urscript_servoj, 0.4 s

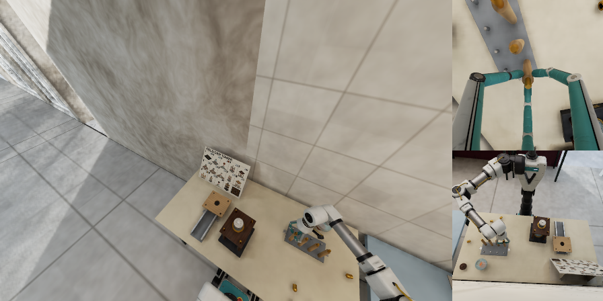R joints 77 48 -84 96 -100 86 95, 515 -190 124, 0 0 -100, -67 75 0, 19, tips 0 -15 199, 14 8 199, -14 8 199. Torso joints 404. Base. Camera 59 32 1149, 61 36 -71, 50 -87 -1
servoj([1.3456, 0.8448, -1.4747, 1.6681, -1.7405, 1.5063, 1.6638])
rq_move(228)
set_thumb([0.000, -0.015, 0.199])
set_index([0.014, 0.008, 0.199])
set_middle([-0.014, 0.008, 0.199])
set_torso([0.404])
set_base([0.000, 0.000, 0.0000])

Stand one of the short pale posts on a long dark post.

servoj([1.3552, 0.8462, -1.4698, 1.6710, -1.7329, 1.5179, 1.6639])
rq_move(252)
set_thumb([0.000, -0.001, 0.194])
set_index([-0.003, -0.002, 0.192])
set_middle([0.003, -0.003, 0.192])
set_base([0.000, 0.000, 0.0001])
